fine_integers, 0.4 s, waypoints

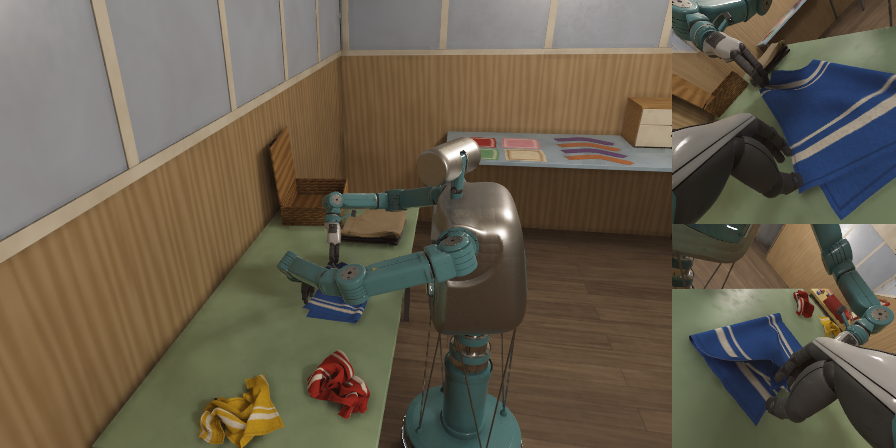R 526 -146 92, 4 0 -100, -16 99 -1, 24, tips 15 26 124, 21 64 126, 4 66 126. L 585 56 37, 0 0 -100, 6 100 0, 28, tips 15 -25 125, 21 -68 125, 4 -69 125. Base. Camera 137 1499 1040, 20 -88 -43, -98 -21 -3
52632,-14641,9166,-2458,30940,-72,2445,1520,2582,12410,2144,6423,12571,404,6631,12553,58512,5582,3671,-870,-31382,35,2787,1543,-2542,12466,2110,-6794,12529,411,-6864,12548,0,0,0

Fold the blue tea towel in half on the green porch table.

52701,-14012,8766,-2400,30943,-61,1114,1521,3032,12512,2146,5456,12575,412,5722,12558,58512,5582,2871,-1085,-31384,-37,2802,1555,-2507,12472,2107,-6815,12534,413,-6884,12555,36,-1,-2
